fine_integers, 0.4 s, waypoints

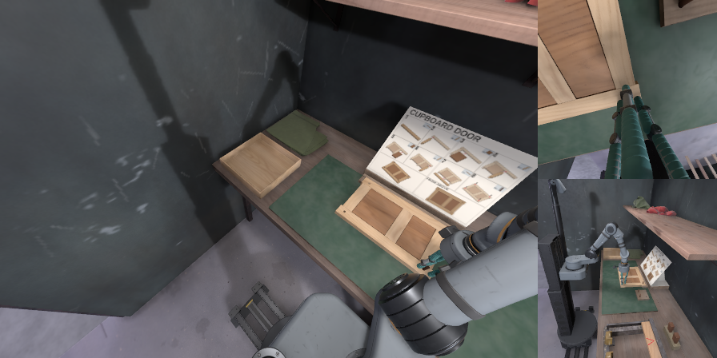R 488 -38 876, 0 0 -100, 48 -88 0, 26. Base. Camera -7 221 1589, 43 43 -80, 71 -71 0
48757,-3758,87609,30405,7834,26,2583,0,0,0

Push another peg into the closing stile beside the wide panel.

50859,-6707,90812,30402,7842,25,2886,4,-3,0
